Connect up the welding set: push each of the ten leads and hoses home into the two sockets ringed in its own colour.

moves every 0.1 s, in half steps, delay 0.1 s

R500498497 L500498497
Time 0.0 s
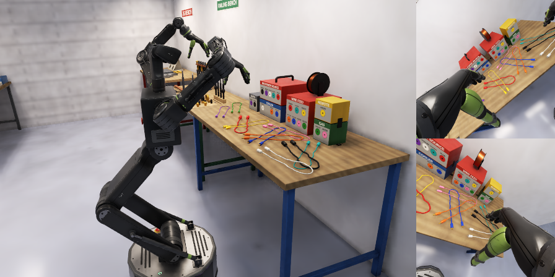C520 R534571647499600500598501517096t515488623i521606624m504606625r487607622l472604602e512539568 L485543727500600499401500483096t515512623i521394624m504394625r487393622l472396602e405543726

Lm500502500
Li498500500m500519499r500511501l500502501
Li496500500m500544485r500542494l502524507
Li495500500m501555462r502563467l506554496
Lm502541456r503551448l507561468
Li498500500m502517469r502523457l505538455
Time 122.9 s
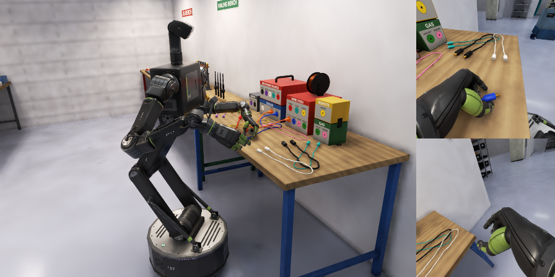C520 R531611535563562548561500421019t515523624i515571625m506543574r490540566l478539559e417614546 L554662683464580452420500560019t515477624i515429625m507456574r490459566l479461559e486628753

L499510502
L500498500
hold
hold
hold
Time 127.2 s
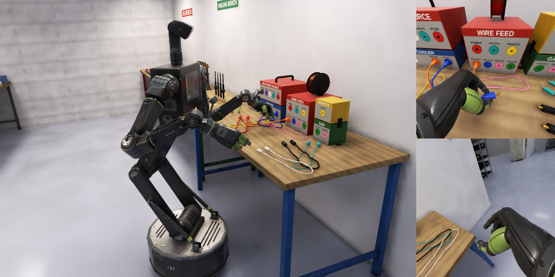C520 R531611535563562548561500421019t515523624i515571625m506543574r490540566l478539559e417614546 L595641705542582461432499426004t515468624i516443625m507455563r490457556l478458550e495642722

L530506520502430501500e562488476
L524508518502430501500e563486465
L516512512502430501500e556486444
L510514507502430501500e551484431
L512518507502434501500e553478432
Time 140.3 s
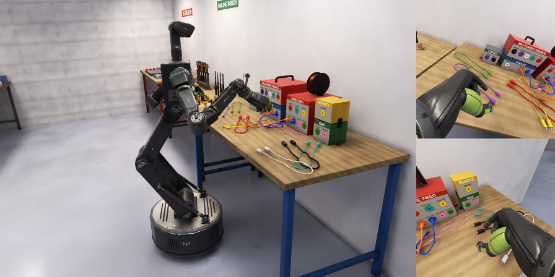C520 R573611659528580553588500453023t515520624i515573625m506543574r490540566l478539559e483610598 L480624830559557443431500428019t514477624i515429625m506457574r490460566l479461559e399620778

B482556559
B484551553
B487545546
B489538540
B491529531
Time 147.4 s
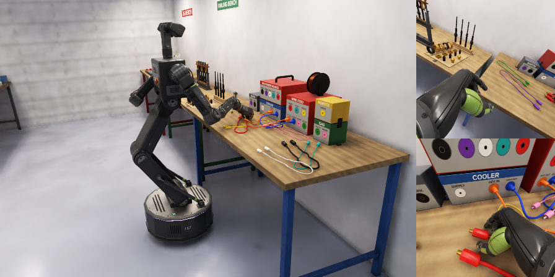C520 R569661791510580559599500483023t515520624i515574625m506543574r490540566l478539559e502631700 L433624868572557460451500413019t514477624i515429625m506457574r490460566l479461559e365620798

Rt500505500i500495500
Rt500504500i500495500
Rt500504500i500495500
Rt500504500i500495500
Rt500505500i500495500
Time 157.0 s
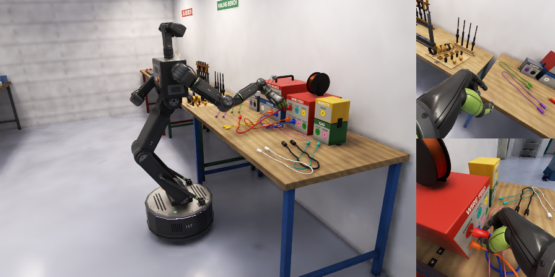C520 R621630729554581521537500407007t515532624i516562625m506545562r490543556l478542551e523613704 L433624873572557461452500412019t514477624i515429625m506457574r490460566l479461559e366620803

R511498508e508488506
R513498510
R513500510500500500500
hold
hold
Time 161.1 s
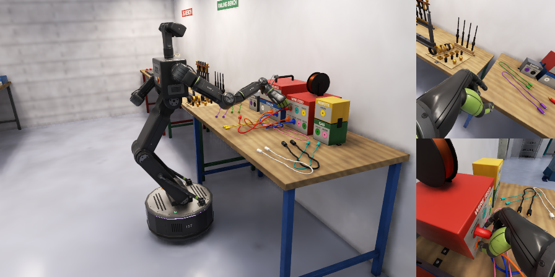C520 R625630731554581521536500407024t513521624i515576625m506543569r490542560l478540555e525610707 L433624874572557461452500412019t514477624i515429625m506457574r490460566l479461559e366620803

R478478489t501500500r500500502l501499504
R454464481r500500502l500500502
R434456478501498498500r500500502e480522450
R432462497501486498500r500500502
R441472523501474498500
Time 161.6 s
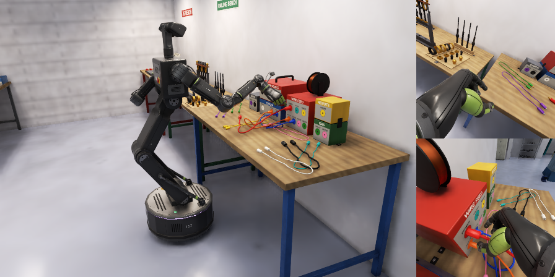C520 R615623728554581522537500407023t514521624i515574625m506543574r490541564l479539559e522613700 L433624874572557461452500412019t514477624i515429625m506457574r490460566l479461559e366620803

R441486553501470498500
R434496576502470497500
R430500588502470497500e478524503
R427502585502470497500e481522506
R428510581504470498500e476524505
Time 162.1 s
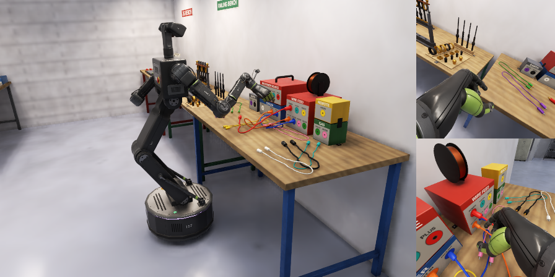C520 R597619744549579536560500420023t514521624i515574625m506543574r490541566l479539559e516620696 L433624873572557461452500412019t514477624i515429625m506457574r490460566l479461559e366620803

R427520578503468500500
R428526574504466498500
R429536569504466498500
R430542565504464498500e465524487
R430548565504464498500e466522482
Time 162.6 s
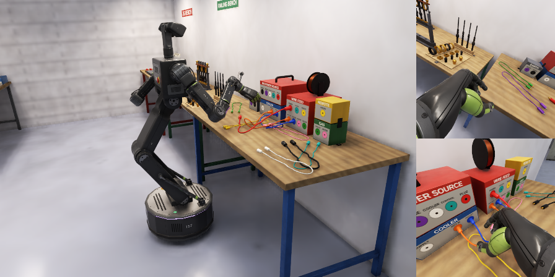C520 R577626765537577551581500441023t514521624i515574625m506543574r490541566l479539559e508627697 L433624874572557461452500412019t514477624i515429625m506457574r490460566l479461559e366620803

R432552562504464498500e465520484
R435556561504464498500e465520487
R442562559504468498500e468518489
R451570553503472500500
R471570539503482500500
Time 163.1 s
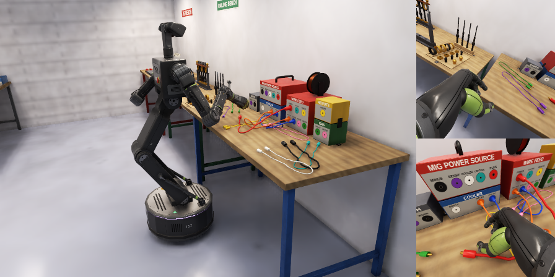C520 R557641783520575563596499470023t514521624i515574625m506543574r490541566l479539559e499633693 L433624873572557461452500412019t514477624i515429625m506457574r490460566l479461559e366620803

R492564521
R500548510
R502530504
R502514501
hold
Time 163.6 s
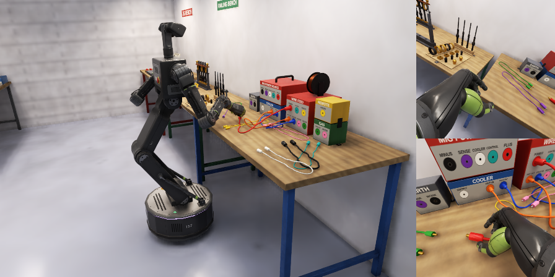C520 R553655789515574565598500478023t514521624i515574625m506543574r490541566l479539559e493636694 L433624874572557461452500412019t514477624i515429625m506457574r490460566l479461559e366620803

hold
hold
R503498500
hold
R506498499
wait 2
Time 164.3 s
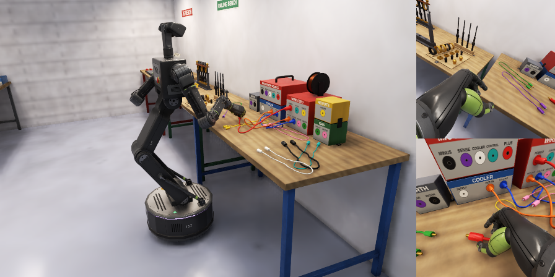C520 R554656790515574565598500478023t514521624i515574625m506543574r490541566l479539559e493636695 L433624874572557461452500412019t514477624i515429625m506457574r490460566l479461559e366620803

hold
R502500501500498500500t500503500i500496500
R504504505500496500500
R505506506500494500500t500501500i500499500
R505506506t501512498i501489498m500500499r500500499l500500499
R504506505502496501500t501503500i501497500m500500501r500499500l501500500
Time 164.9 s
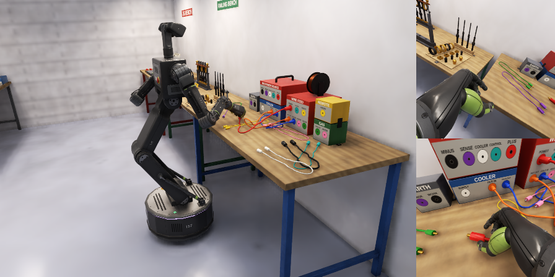C520 R554657791513574566598500481019t515523624i515571625m506543574r490541566l479539559e494635695 L433624874572557461452500412019t514477624i515429625m506457574r490460566l479461559e366620803

R502506507502494501500t502516496i502484496m500500498r500500498l500500499
R505508506500494500500t500495501i499505501m500500501r500500501l500500501
R504508508500494500500
R502508507
R504508505500496500500e510494500
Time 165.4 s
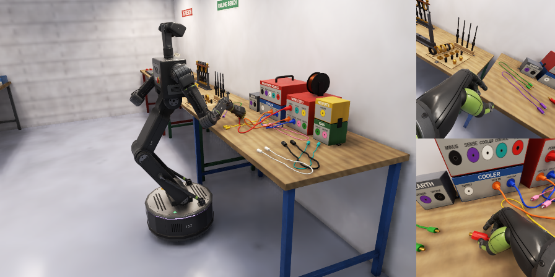C520 R555659793510574567599500486015t515526624i515568625m507543574r490540566l478539560e495635695 L433624874572557461452500412019t514477624i515429625m506457574r490460566l479461559e366620803

R504508505500496500500
R504508505
R502510504499498502500
R502510501
R500510500
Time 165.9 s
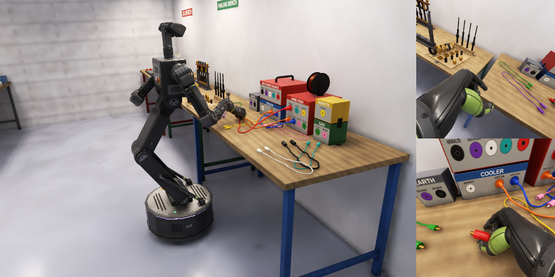C520 R556661795508575566599500488018t515524624i515570625m507543574r490540566l478539560e497634696 L433624874572557461452500412019t514477624i515429625m506457574r490460566l479461559e366620803

R500512500
R500512500
R501510498
R501498498
R501498498t499499500
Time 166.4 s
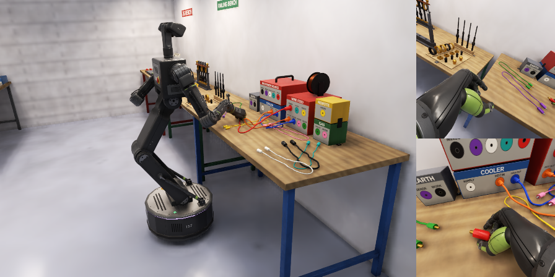C520 R555663795508574567599500488017t516524624i515570625m507543574r490540566l478539560e496635696 L433624873572557461452500412019t514477624i515429625m506457574r490460566l479461559e366620803

hold
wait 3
R501498498
R501496498t500505500i500496500
hold
Ri500496500
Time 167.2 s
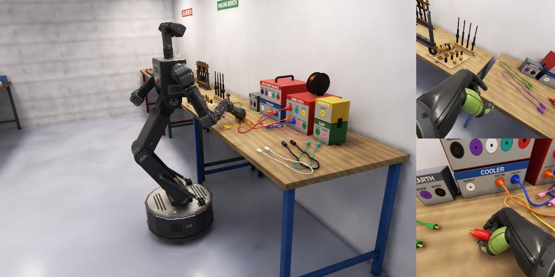C520 R555663795508575566599501488015t515526624i515568625m507543574r490540566l478539560e496634696 L433624874572557461452500412019t514477624i515429625m506457574r490460566l479461559e366620803

Rt500504500i500496500
Rt500504500i500496500
Rt500504500i500495500
Rt500506498i501493498
Rt502521493i504479492m500500497r500500498l501500498
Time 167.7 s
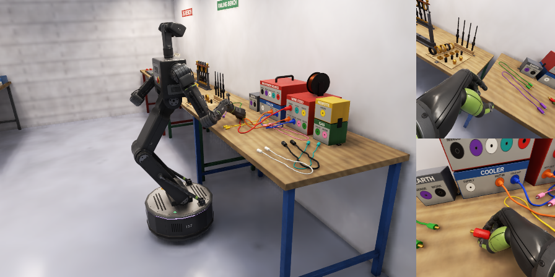C520 R555663795508575566599500488009t515530625i515564626m507543574r490540566l478539560e496634696 L433624874572557461452500412019t514477624i515429625m506457574r490460566l479461559e366620803

Rt504535484i507466483r500500497
Rt505538481i507464480m500500497l501500497
Rt505539481i507463480m500500497r500500497
Rt505538481m500500497r500500497l501500497
Rm500500497r500500497
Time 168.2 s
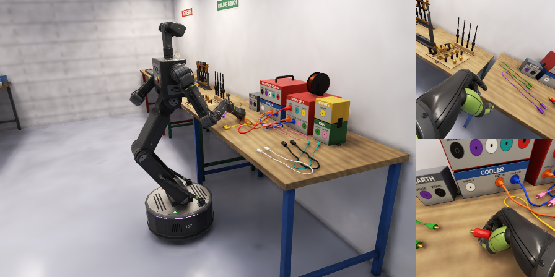C520 R555663795508575566599500488006t515532624i516562625m507543570r490540562l479539557e496634696 L433624874572557461452500412019t514477624i515429625m506457574r490460566l479461559e366620803

Rm500500497r500500497l500500498
Rm500500497r500500497l500500498
hold
Rm500500497r500501498l500501498
hold
R498500499
Rm500501499r499501499l500501499
hold
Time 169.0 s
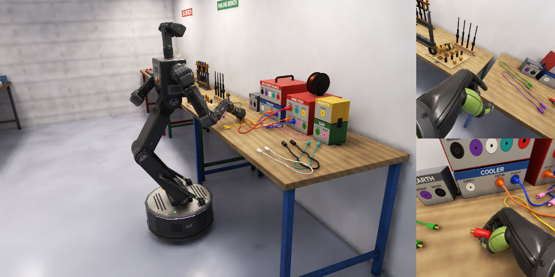C520 R555663795508575566599500488006t516532624i515563625m507543564r491541557l479540552e496635696 L433624874572557461452500412019t514477624i515429625m506457574r490460566l479461559e366620803

hold
R501486498m500501499r500501499l500501499
R504468498
R514440495500506500500
R525418493500512500500e528486513
